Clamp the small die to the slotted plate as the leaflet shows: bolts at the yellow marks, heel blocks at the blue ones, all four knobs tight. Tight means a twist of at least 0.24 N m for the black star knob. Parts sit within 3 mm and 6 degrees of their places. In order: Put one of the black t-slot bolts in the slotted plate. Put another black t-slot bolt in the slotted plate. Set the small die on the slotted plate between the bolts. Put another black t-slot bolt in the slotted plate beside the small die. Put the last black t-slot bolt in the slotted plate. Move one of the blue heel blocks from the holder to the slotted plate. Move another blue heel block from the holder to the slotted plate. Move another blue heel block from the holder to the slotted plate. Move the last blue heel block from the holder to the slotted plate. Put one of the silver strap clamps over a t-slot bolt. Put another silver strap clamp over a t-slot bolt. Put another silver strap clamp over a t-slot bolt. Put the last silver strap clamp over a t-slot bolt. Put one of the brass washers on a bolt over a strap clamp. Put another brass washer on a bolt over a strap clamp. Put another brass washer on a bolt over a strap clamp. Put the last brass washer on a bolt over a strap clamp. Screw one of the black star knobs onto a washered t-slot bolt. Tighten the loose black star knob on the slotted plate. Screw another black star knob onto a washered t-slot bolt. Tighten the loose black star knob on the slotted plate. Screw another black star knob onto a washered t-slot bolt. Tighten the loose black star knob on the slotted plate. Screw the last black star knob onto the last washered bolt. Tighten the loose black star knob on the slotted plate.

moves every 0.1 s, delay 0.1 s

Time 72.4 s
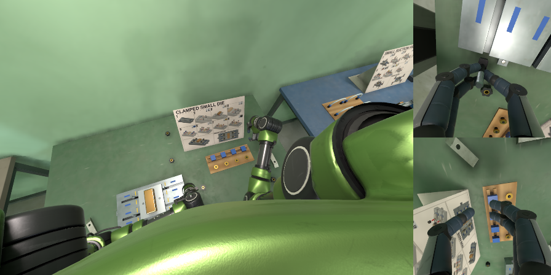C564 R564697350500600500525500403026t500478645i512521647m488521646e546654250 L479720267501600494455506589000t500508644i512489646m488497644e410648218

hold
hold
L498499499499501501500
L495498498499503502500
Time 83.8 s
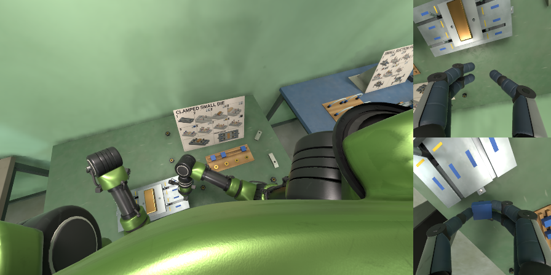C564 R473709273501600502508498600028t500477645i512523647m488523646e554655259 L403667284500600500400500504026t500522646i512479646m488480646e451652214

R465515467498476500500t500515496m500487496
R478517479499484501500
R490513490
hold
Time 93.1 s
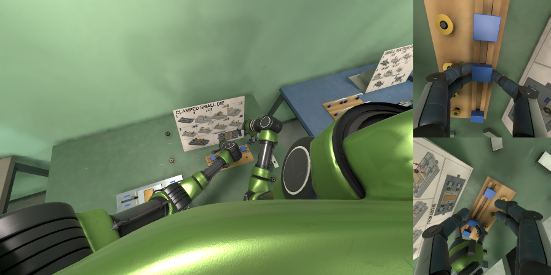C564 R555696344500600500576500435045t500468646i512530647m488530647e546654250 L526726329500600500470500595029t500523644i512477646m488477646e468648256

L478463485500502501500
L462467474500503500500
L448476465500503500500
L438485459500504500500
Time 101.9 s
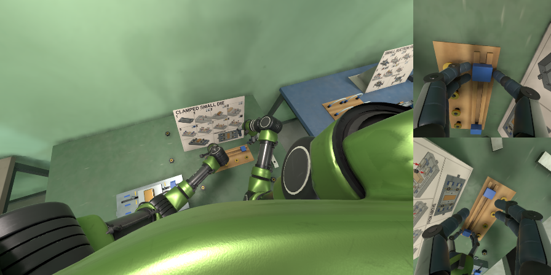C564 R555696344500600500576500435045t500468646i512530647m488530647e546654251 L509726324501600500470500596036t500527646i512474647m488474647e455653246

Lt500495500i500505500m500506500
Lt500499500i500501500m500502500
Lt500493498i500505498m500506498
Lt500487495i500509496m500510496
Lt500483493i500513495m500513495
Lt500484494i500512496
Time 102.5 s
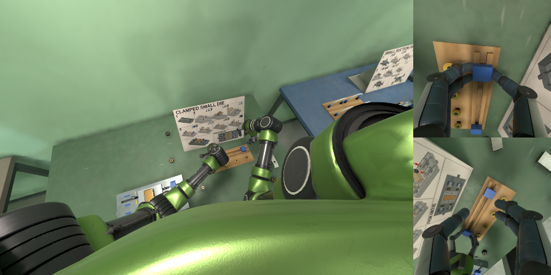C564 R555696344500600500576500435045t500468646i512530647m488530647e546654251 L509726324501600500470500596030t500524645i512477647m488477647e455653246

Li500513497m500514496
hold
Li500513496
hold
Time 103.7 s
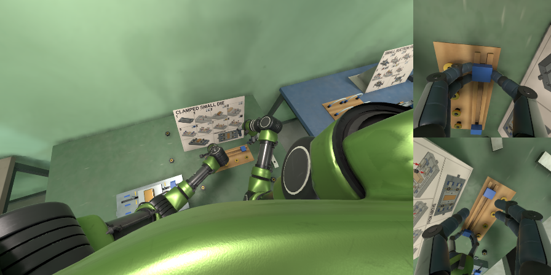C564 R555696344500600500576500435045t500468646i512530647m488530647e546654251 L509726323500600500470500595029t500523645i512477646m488477647e455653246

L498476498
L491464491
L482458482
L468458470500501500500
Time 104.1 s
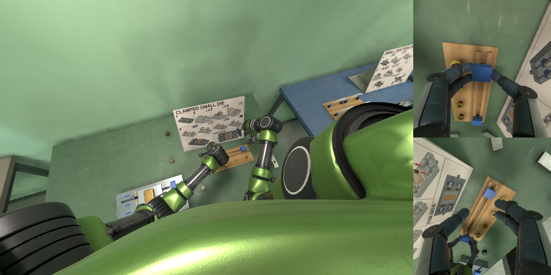C564 R555696344500600500576500435045t500468646i512530647m488530647e546654250 L507718322501600500470500595029t500523645i512477646m488477647e453653244

L458461460500502500500
L451466454500503500500
L448469451500503501500
L447472450
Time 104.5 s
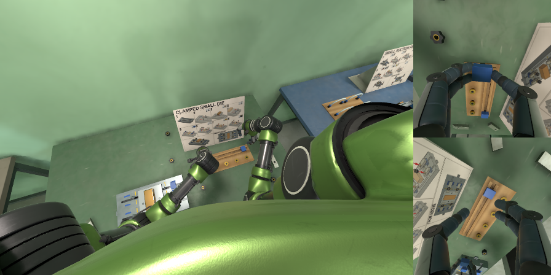C564 R555696344500600500576500435045t500468646i512530647m488530647e546654251 L493705309501600501473499596028t500523645i512477646m488477647e440655231

L447473450
L449476452499499500500
L452480455499497500500
L462490464499496500500
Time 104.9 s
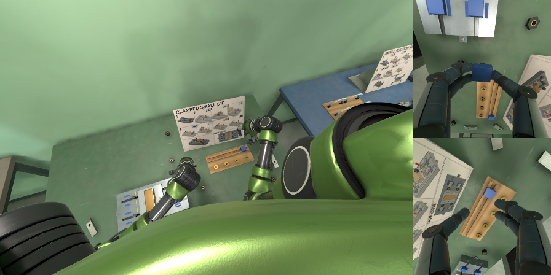C564 R556696344500600500576500435045t500468646i512530647m488530647e547654251 L475695292501600501473500596028t500523645i512477646m488477647e424651213

L473499474500496501500
L486503486
hold
hold
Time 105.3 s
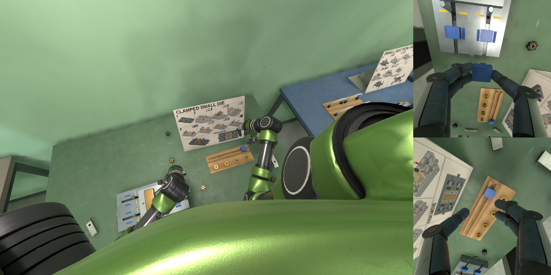C564 R556696345500600500576500435045t500468646i512530647m488530647e547654251 L466695284500600501469499595028t500523645i512477646m488477647e415645202

hold
hold
hold
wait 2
L501500499
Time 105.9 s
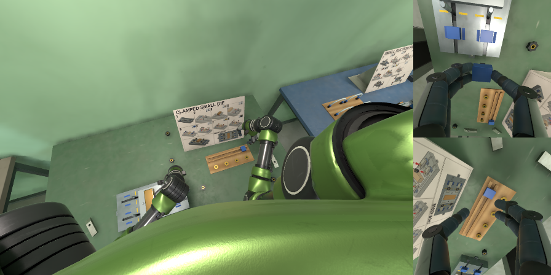C564 R556696344500600500576500435045t500468646i512530647m488530647e547654251 L466695283500600500469500595028t500523645i512477646m488477647e415645202

hold
hold
hold
hold
B500505500
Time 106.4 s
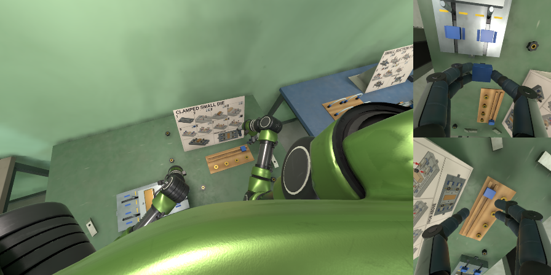C564 R556696344500600500576500435045t500468646i512530647m488530647e547654251 L466695283500600500469500595028t500523645i512477646m488477647e415645202

B500515500
B499526500
L495500498 B499536500
B499545500
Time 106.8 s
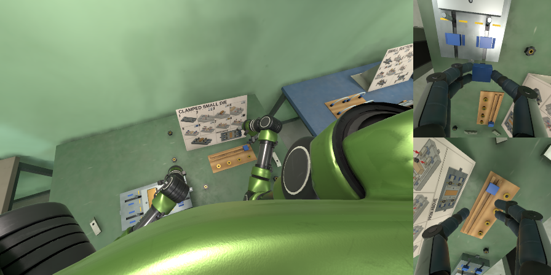C564 R554697344499600500576500435045t500468646i512530647m488530647e546654251 L465695283500600500469500595028t500523645i512477646m488477647e414645201

B499553500
B498559501
B498563501
B498565500
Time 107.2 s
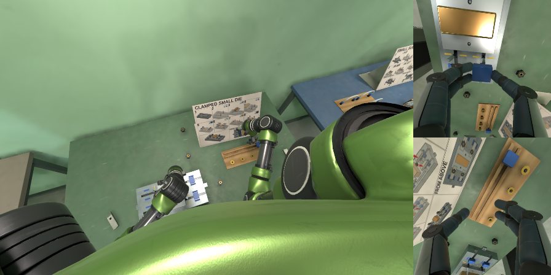C564 R555696344500600500576500435045t500468646i512530647m488530647e550654252 L466695283500600500469500595028t500523645i512477646m488477647e418645202

B499564500
B498563500
B498559501
B498554501
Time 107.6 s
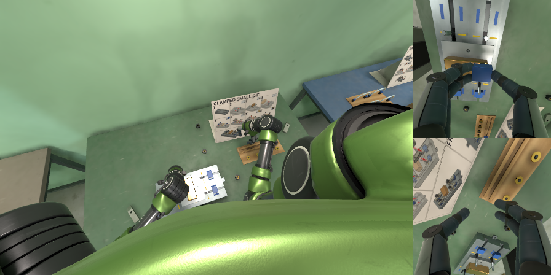C564 R556696344500600500576500435045t500468646i512530647m488530647e550654252 L466695283500600500469500595028t500523645i512477646m488477647e418645203

B499547500
B499539500
B499529500
B500518500
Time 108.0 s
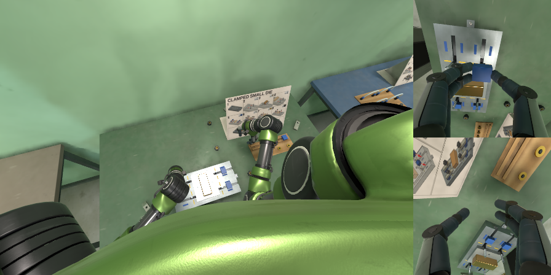C564 R557696345500600500576500435045t500468646i512530647m488530647e550654252 L467695284501600501469500595028t500523645i512477646m488477647e418645203

hold
hold
hold
hold
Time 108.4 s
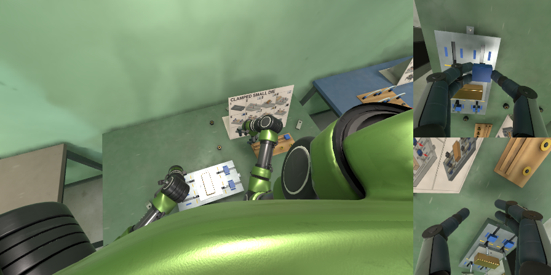C564 R556696345500600500576500435045t500468646i512530647m488530647e547654251 L467695283500600500469500595028t500523645i512477646m488477647e415645202

hold
hold
hold
R500504499e500505500 L500504499e500505500
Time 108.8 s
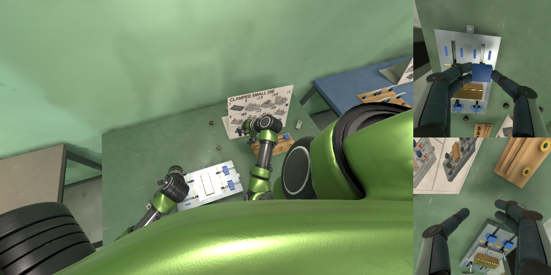C564 R556696344500600500576500435045t500468646i512530647m488530647e547654251 L466695283500600500469500595028t500523645i512477646m488477647e415645202

R501512500e500512500 L501511500e500512500
R501522500e500520500 L501521500e500520500
R501528500e500524499 L501528500e500524500
R500530499e500525499 L500530499e500525500
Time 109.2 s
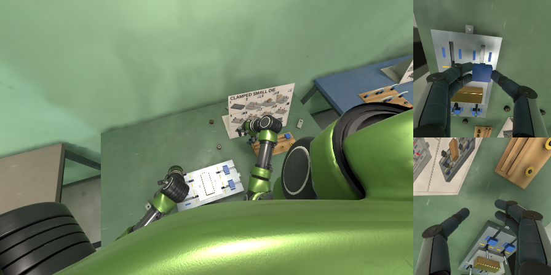C564 R555697344500600500576500435045t500468646i512530647m488530647e546653251 L466696283500600500469500595028t500523645i512477646m488477647e415644201

R500528499e500525499 L500528499e500525500
R500525499e500525500 L500525499e500525500
R500524499e500525500 L500524499e500525500
R500522499e500525500 L500522499e500525500
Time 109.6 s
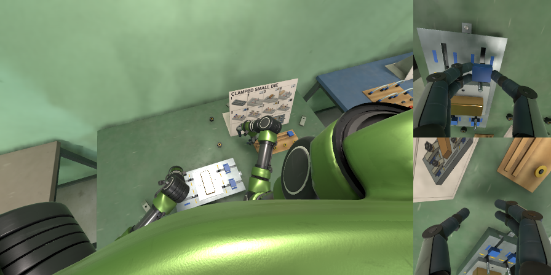C564 R556698345500600500576500435045t500468646i512530647m488530647e547653251 L466697283500600500469500595028t500523645i512477646m488477647e415644202

R500518499e500525501 L500517499e500525500
hold
hold
hold
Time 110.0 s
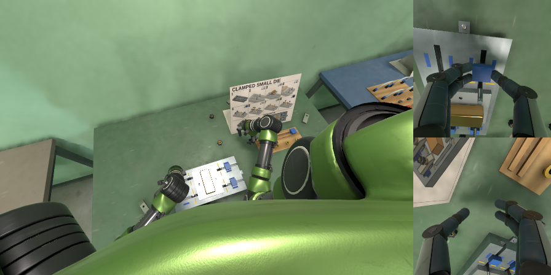C564 R555696344500600500576500435045t500468646i512530647m488530647e547654251 L466695283500600500469500595028t500523645i512477646m488477647e415645201

Lt500486496i500514495m500515495
hold
hold
L499503500499501499500
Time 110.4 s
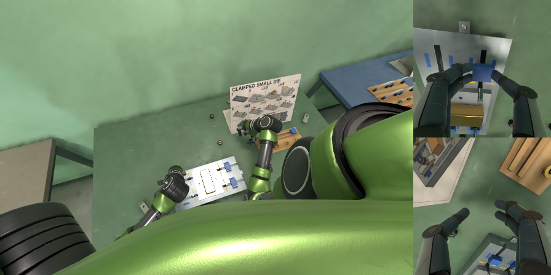C564 R556696344500600500576500435045t500468646i512530647m488530647e547654251 L466695283500600500469500595029t500523645i512478646m488478647e415645202

L497506499498501499500
L497507499498501499500
L498507499
L500507499
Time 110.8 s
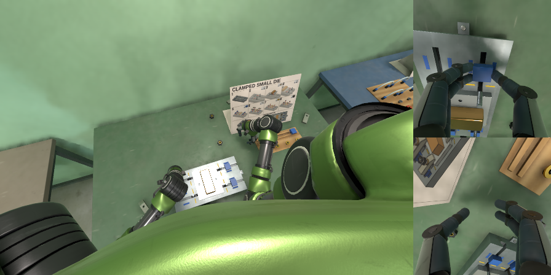C564 R556696344500600500576500435045t500468646i512530647m488530647e547654251 L465697283501600498470502595029t500523645i512478646m488478646e416645200

L500507499
L500506499
L500504500
hold
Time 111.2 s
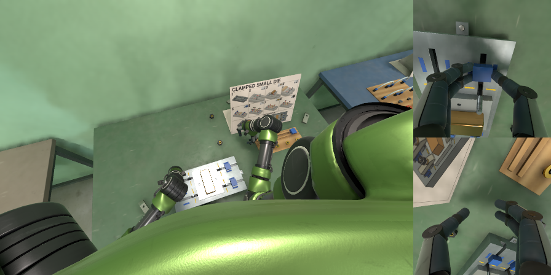C564 R556696344500600500576500435045t500468646i512530647m488530647e547654251 L465699283501600498470502596029t500523645i512478646m488478646e416645200

hold
R510499501500503500500t500498500i500502500m500502500 L500501499t500488497i500510498m500510497
R522498504500507500500 Lt500496499i500503499m500504499
R540496508500512500500 Lt500501500i500499500m500499500
R553495511500516500500 Lt500502500i500498500m500498500
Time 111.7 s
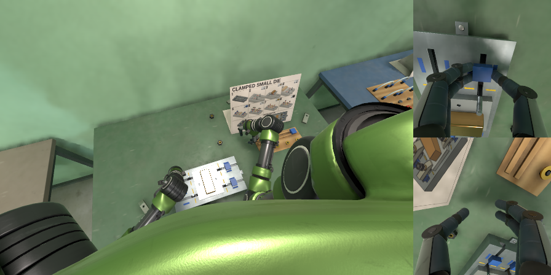C564 R559696345500600500574500433047t500467646i512531647m488531647e547654252 L465700283501600499471502596029t500524645i512477646m488477647e416645200

R563495513500517500500 Lt500504500i500497500m500497500
R568494514500518499500 L500499500t500505500i500496500m500496500
R570494514500517499500 L500490500t500507500i500494500m500494500
R571493514500516499500 L499479500t500508501i500496500
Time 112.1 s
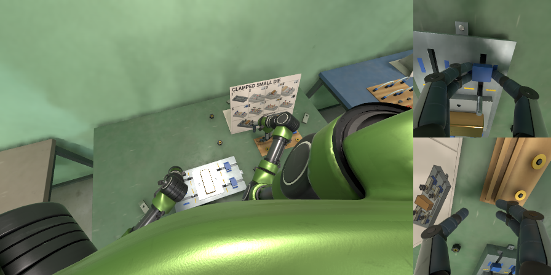C564 R579695349499600500560501420048t500467646i512532647m488532647e549655261 L465700283501600499471502596035t500526645i512474647m488474647e416645200

R571493514500514499500 L493469500500496500500t500504500
R572493514500513499500 L483465501500490500500t500501500i500499500
R571494514500512499500 L463469504500480500500
R571495514500511499500 L446478506500470500500
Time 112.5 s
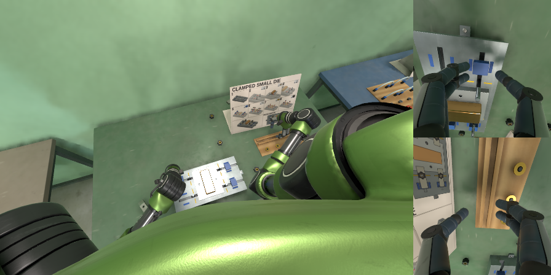C564 R604692354499600500544500410048t500467646i512532647m488532647e559653273 L463691284502600499466502594046t500533645i512470647m488469647e417645199

R567498513500510499500 L433488507500463501500
R562502512500509499500 L428495508500460501500
R546508508500506499500 L426499509500460501500
R530512505501504499500 L426502509500461502500
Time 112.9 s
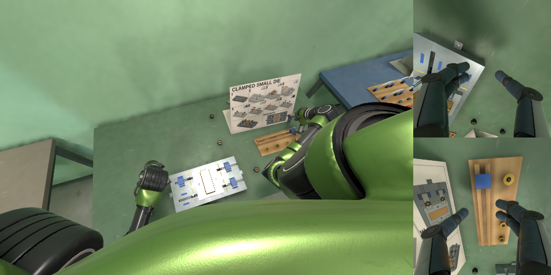C564 R628692360499600500532500405048t500467646i512532647m488532647e573649284 L442685287503600499432503573046t500532645i512470647m488469647e432645192

R513510502 L426504509500464502500
R504505501 L425505509499467502500
L424505508499470502500
R499499499 L424505509500472502500
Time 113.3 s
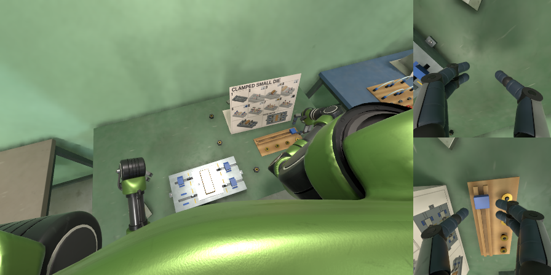C564 R636696361500600500529500404048t500467646i512532647m488532647e577647286 L416686290503600500407503537046t500532645i512470647m488469647e449649201

L425505509500475502500
L426505509500478502500
L426506508499481502500
L426507508499483502500
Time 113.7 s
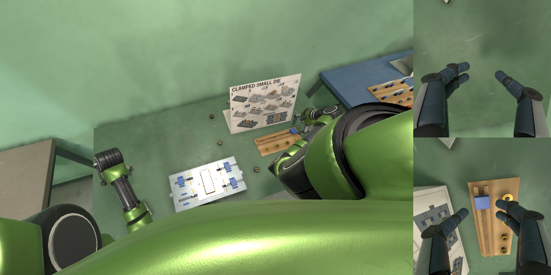C564 R636696361500600500529500404048t500467646i512532647m488532647e577647286 L390688293502600500400502506046t500532645i512470647m488469647e449654220

L430512508499485502500
L436516508500488502500
L453520506500492501500
L470520503500495501500
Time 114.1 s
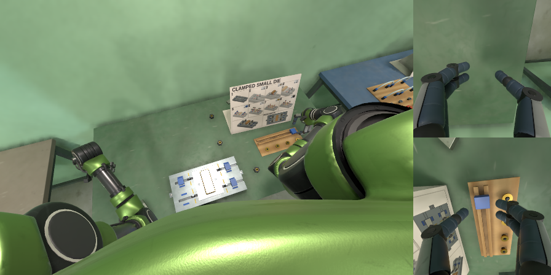C564 R636696361500600500529500404048t500467646i512532647m488532647e578647286 L366691296501600500401501487046t500532645i512470647m488469647e439655236

L486515501
hold
hold
hold
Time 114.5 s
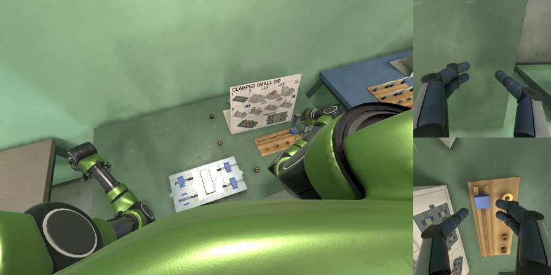C564 R636696361500600500529500404048t500467646i512532647m488532647e578647286 L358697297501600499402501482046t500532645i512470647m488469647e435654240

hold
hold
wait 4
R499509498500499500500
R499520498t500501500i500499500
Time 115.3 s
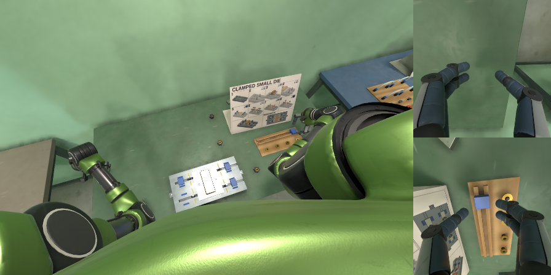C564 R636696361500600500529500404048t500467646i512532647m488532647e578647286 L358697297500600499402500482046t500532645i512470647m488469647e435654240

R499526498499499500500t500505499i500496499m500496499
R500524499t500502500i500498500m500498500
R500515499t500506499i500495499m500495499
R500507499t500499500i500501500m500500501
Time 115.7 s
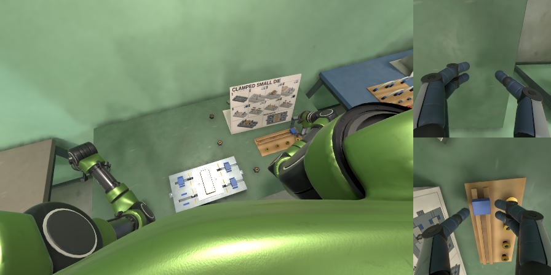C564 R636703361500600499530499404043t500469645i512530646m488530646e578647286 L358697297500600499402500482046t500532645i512470647m488469647e435654240

Rt500499500i500501500
Rt500503500i500497500m500497500
Rm500495500
Rt500504500
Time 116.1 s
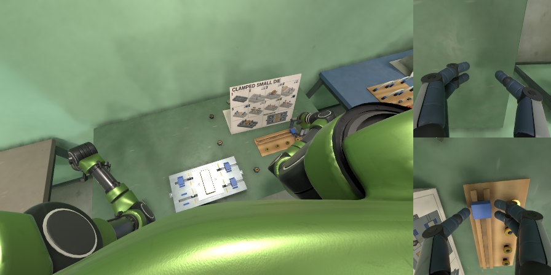C564 R636705361500600499530499405042t500470645i512529646m488530647e578646286 L358697297500600499402500482046t500532645i512470647m488469647e435654240

Rt500504500i500496500m500495500
Rt500504500i500496500m500495500
Rt500501500i500496500m500495500
Rt500499500i500496500m500499500
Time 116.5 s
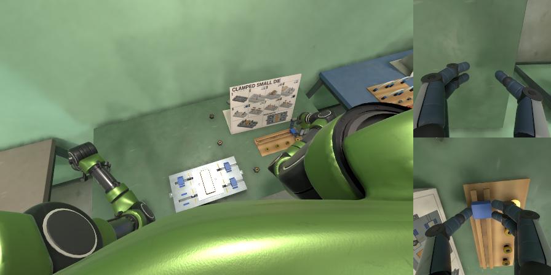C564 R636705361500600499530499405032t500475645i512524646m488524647e578647286 L358697297500600499402500482046t500532645i512470647m488469647e435654240

Rt500503499i500498499m500497499
Rt500510497i500495498m500493498
Rt500517495i500491497m500489497
Rt500517494i500489497m500488496
Rm500487496
Rt500515495i500488497
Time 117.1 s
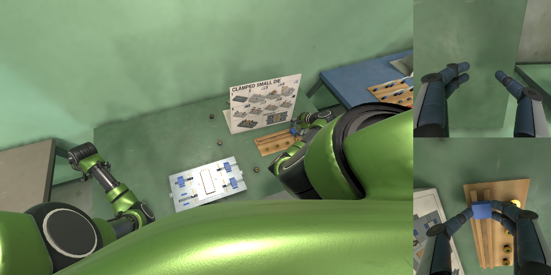C564 R636705361500600499530499405028t500477644i512523646m488523647e578647286 L358697297500600499402500482046t500532645i512470647m488469647e435654240

hold
hold
R500488499
R498476499500499500500
R489463497500494500500
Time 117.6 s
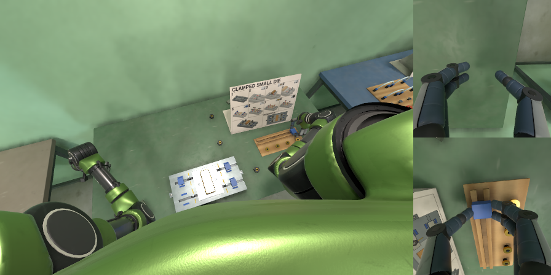C564 R636705360500600499530499405028t500477644i512523646m488523647e578647286 L358697297500600499402500482046t500532645i512470647m488469647e435654240

R475459495500487500500
R455465491500478500500
R438475489500472500500
R427486487500466501500
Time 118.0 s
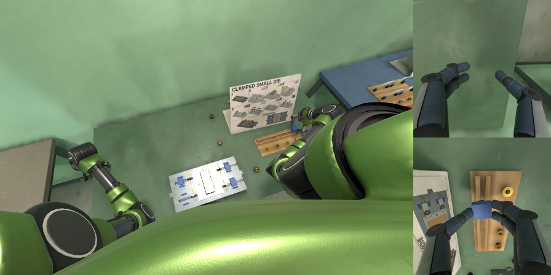C564 R629692359501600500542499409028t500477644i512523646m488523647e574648284 L358697297500600499402500482046t500532645i512470647m488469647e435654240

R423493486500463501500
R422497486500459501500
R422499485501456500500
R422499485506455498500
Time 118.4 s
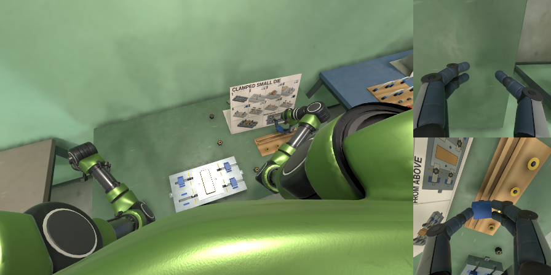C564 R603689355501600500576499435028t500477644i512523646m488523647e564652278 L358697297500600499402500482046t500532645i512470647m488469647e435654240

R422499484511456496500
R422499483516456494500
R422499482519454492500
R424499482521450490500
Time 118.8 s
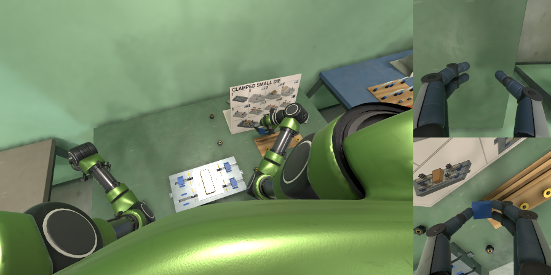C564 R576688350504599512599498484028t500477644i512523646m488523647e553654266 L358697297500600499402500482046t500532645i512470647m488469647e435654240

R426500482522446487500
R431500483521443485500
R436500484520442483500
R442500486518441481500
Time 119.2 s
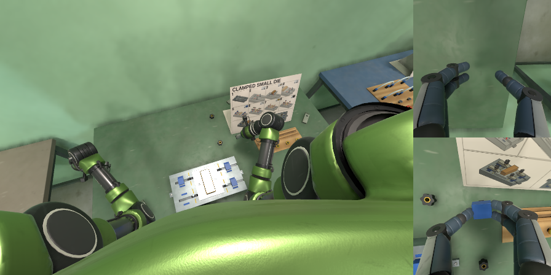C564 R550688346503592540588479542028t500477644i512523646m488523647e547654249 L359697297500600499402500482046t500532645i512470647m488469647e436654240

R447500487516441480500
R452500488516442478500
R455499489516443477500
R457499489515443476500
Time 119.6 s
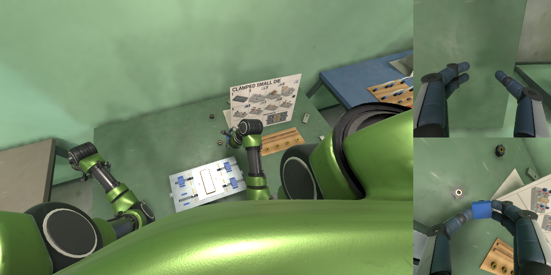C564 R530688342490582556532450580028t500477644i512523646m488523647e552653241 L359697298500600499402500482046t500532645i512470647m488469647e436654240

R458499489513443474500
R458499490511443474500
R457499491509443473500
R455498490507443473500
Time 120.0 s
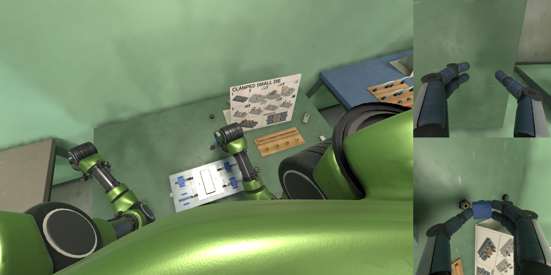C564 R515688338474578557459438567028t500477644i512523646m488523647e558653243 L358697298500600499402500482046t500532645i512470647m488469647e435654240

R452498489507443472500
R449497485505443472500t500514496i500487496
R445497482503443472500
R441497475500443472500
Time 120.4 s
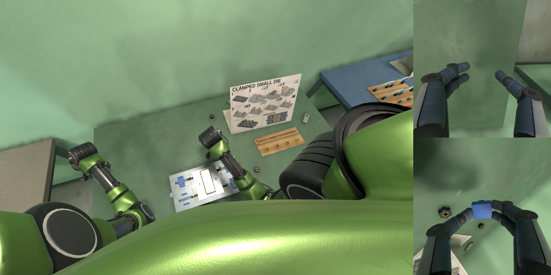C564 R497688334467584542410458514028t500477644i512523646m488522647e557654252 L358697298500600499402500482046t500532645i512470647m488469647e436654240

R438498468498444473500
R440498458496447475500
R445497449495450478500
R456497439494453481500
